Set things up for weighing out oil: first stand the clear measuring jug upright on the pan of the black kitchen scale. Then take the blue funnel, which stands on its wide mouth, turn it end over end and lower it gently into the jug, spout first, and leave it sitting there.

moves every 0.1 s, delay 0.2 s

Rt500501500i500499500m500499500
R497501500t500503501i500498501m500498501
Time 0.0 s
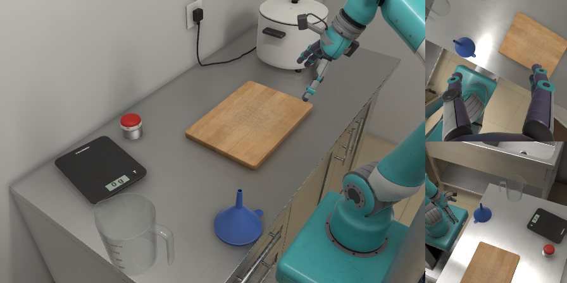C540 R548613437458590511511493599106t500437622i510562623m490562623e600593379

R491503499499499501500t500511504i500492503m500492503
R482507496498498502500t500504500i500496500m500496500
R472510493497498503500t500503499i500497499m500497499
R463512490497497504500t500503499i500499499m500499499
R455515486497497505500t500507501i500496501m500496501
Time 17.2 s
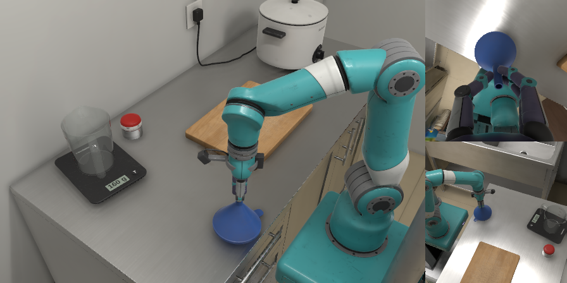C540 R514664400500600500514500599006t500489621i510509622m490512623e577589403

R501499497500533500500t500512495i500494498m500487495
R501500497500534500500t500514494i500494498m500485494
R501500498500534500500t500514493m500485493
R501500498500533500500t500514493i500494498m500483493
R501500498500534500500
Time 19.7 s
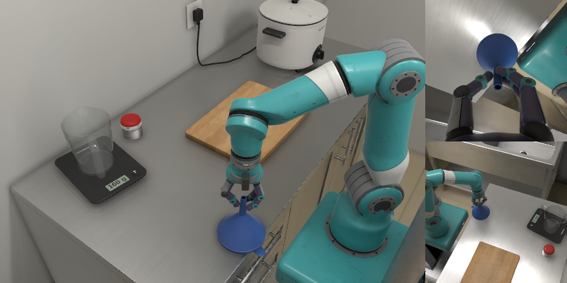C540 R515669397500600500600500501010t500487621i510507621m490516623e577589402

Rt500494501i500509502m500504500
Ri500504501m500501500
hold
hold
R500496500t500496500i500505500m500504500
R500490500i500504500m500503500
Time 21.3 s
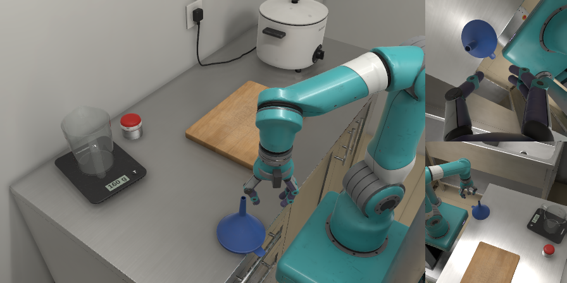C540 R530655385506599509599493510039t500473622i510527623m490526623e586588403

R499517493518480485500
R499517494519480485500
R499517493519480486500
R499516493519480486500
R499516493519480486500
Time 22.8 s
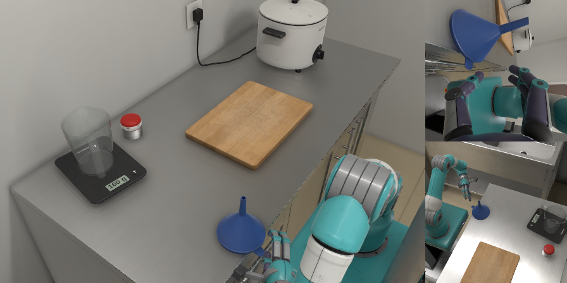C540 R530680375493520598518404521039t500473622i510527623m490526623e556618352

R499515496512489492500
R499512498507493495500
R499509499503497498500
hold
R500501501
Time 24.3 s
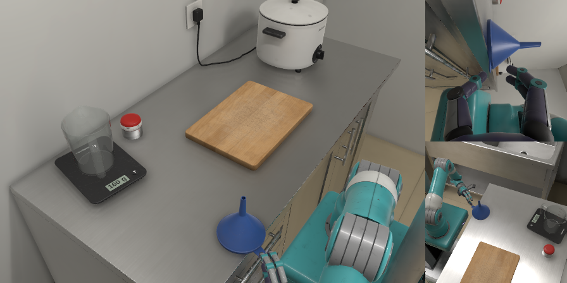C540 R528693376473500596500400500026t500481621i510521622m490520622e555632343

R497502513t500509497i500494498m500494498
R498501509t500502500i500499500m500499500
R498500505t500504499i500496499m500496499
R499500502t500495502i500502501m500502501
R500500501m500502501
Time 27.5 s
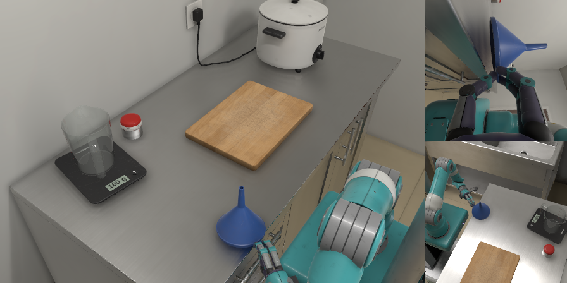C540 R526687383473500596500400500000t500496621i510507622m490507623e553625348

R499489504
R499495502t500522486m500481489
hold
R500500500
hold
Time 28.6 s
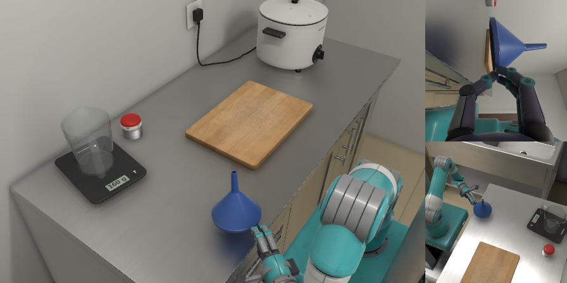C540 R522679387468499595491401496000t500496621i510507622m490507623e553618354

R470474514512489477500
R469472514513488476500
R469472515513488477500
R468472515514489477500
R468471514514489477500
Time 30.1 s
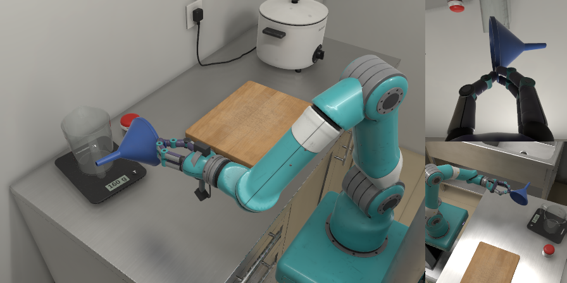C540 R472634410420509559440502420000t500496621i510507622m490507623e567591396

R477475518518486482500
R477476519518486483500
R478478519518485484500
R479480520518485485500
R481483520518484487500
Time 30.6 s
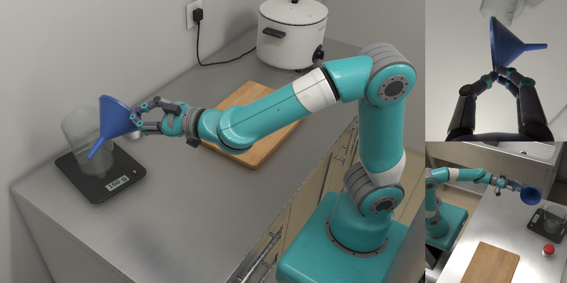C540 R459621420412520543470546417000t500496621i510507622m490507622e571590402

R482486519518483489500
R483489518518483492500
R484492518517484494500
R488495514514487496500
R491495510511491499500
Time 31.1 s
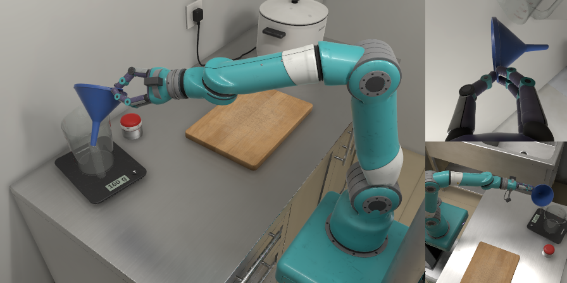C540 R449615430406526523504575434000t500496621i510507622m490506622e567591407

R492496508509493501500
R493497509508493501500e493503506
R492501511511490501500
R489500516516487504500
R487506518520485506500
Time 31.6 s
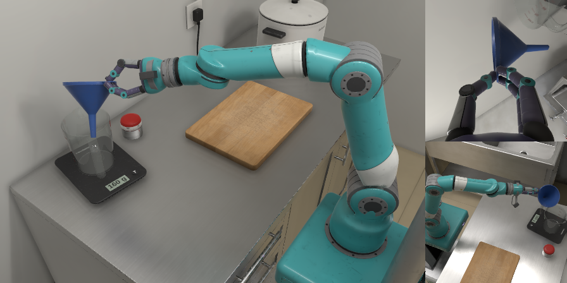C540 R444614435403523512514586452000t500496621i510507622m490506622e562592410

R487507519522485508500
R490508518521487509500
R492509516519489510500
R495507512515492509500
R498505508510496506500
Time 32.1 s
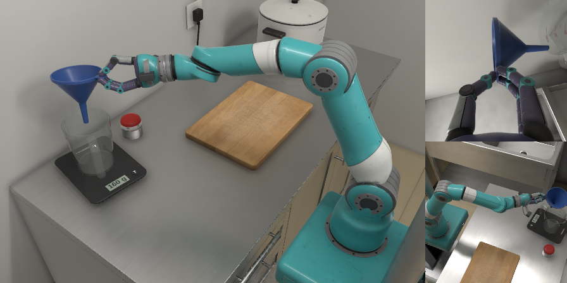C540 R438617444401508492508599491000t500496621i510507622m490506622e552599420

R500503504505498504500
R500501502
R499500501
hold
Rt500521487m500480488
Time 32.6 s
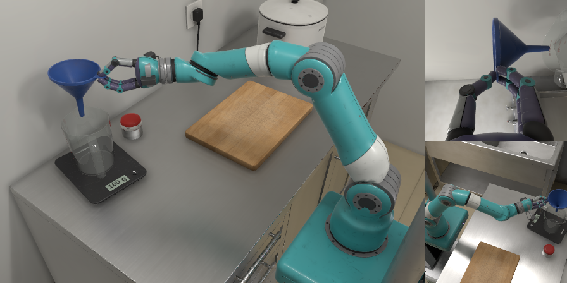C540 R437619446401502488502600501000t500496621i510507622m490506622e550601423

hold
R500501500
R500504500500500499500
R500510500501500499500
R500518500501500499500
R500524500502500498500
R500530500502500498500
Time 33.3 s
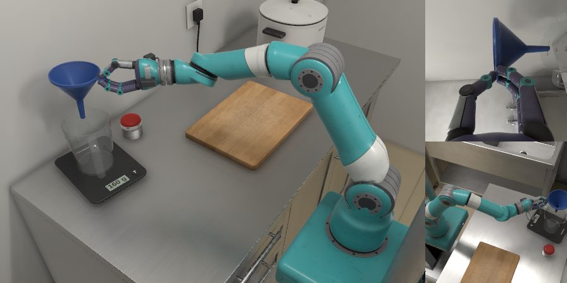C540 R437622446401503488503600501000t500496621i510507622m490506622e549601423

R500533500502499498500
R499533500
R500530500
R500527500
R500523501
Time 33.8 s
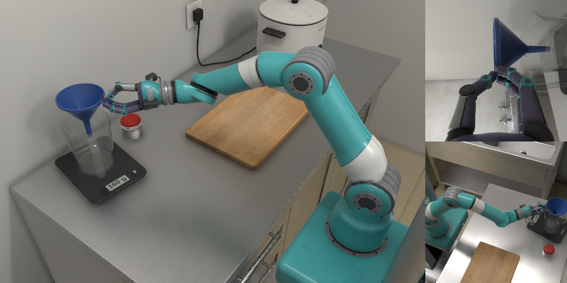C540 R437639446401506488506600504000t500496621i510507622m490506622e545605426

R500518501
R501514500
R501510500
R500508500
R500506500
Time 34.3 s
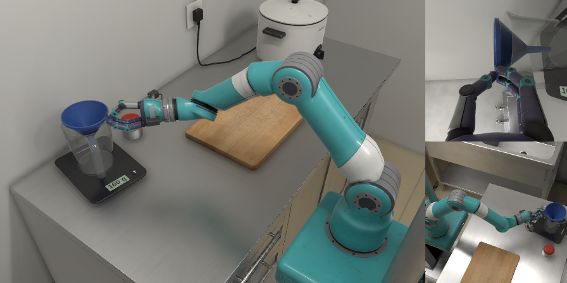C540 R437649446401506488506600504000t500496621i510507622m490506622e542609428

R500503500
hold
R500500500
hold
hold
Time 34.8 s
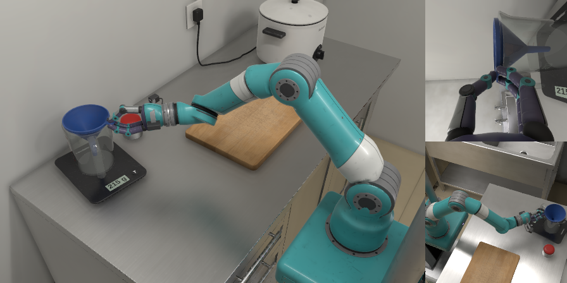C540 R437651446401506488506600504000t500496621i510507622m490506622e541609428

Rt500515492i500487494m500485492
Rt500505498i500496499m500495498
Rt500499500i500501500m500501500
Rt500498500i500502500m500502500
Rt500497500i500503500m500503500
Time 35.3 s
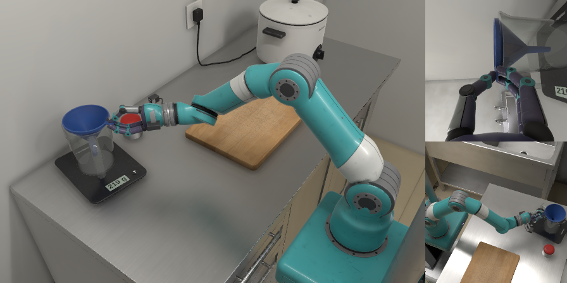C540 R437651446401506488506600504000t500495622i510508623m490507623e541609428

Rt500495500i500504500m500504500
Rt500488500i500510500m500510500
Ri500508500
hold
hold
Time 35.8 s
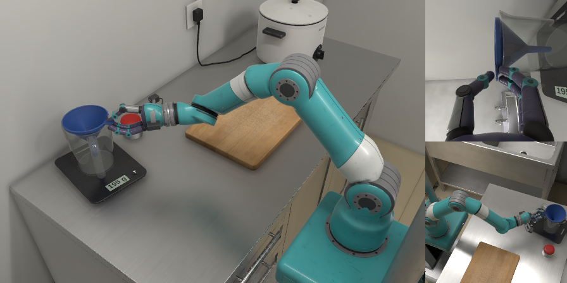C540 R437651446401506488506600504014t500486622i510514622m490514623e541609428

Rt500495500i500505500m500505500
R502500500t500494500i500506500m500506500
R506500500
R511499500t500493500i500507500m500508500
R516498500t500495500m500505500
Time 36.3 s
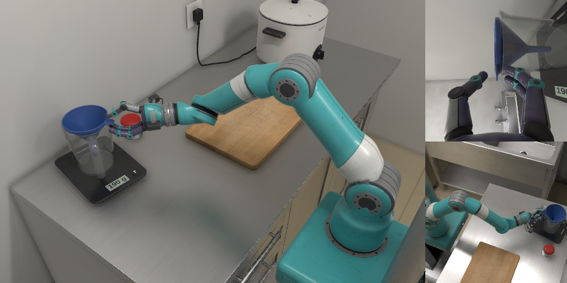C540 R438651446401506488506600504031t500477622i510522623m490522623e542609428

R522496499t500492500i500508500m500509500
R527492498t500495500i500505500m500505500
R532487498t500491500i500509500m500509500
R534484498
R532484498
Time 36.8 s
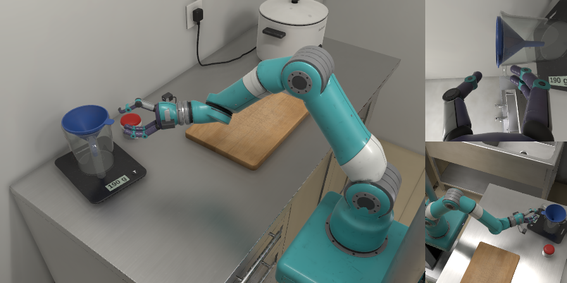C540 R450649446401506488506600504048t500468622i510530623m490531623e551601426

R527487498
R519491498
R512494499
hold
hold
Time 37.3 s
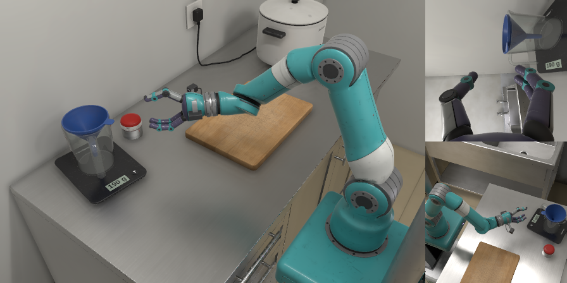C540 R464642445401506488506600504060t500462622i510536623m490536623e561595422

hold
R500500500
hold
hold
hold
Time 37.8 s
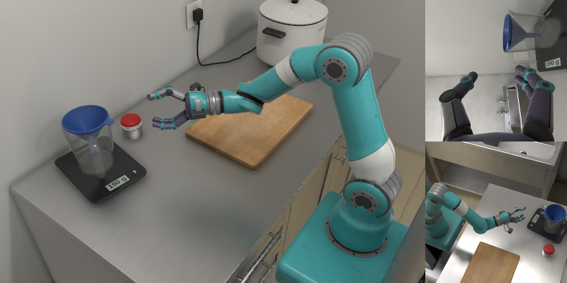C540 R465641445401506488506600504060t500462622i510536623m490536623e561595422

hold
hold
hold
hold
hold
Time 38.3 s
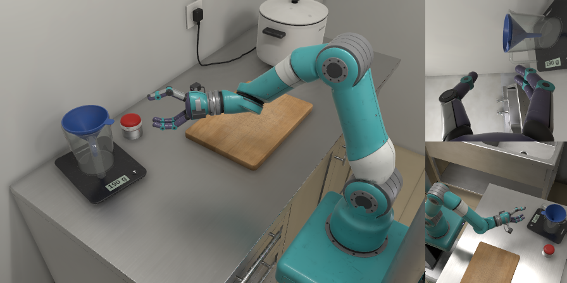C540 R465641445401506488506600504060t500462622i510536623m490536623e561595422

done
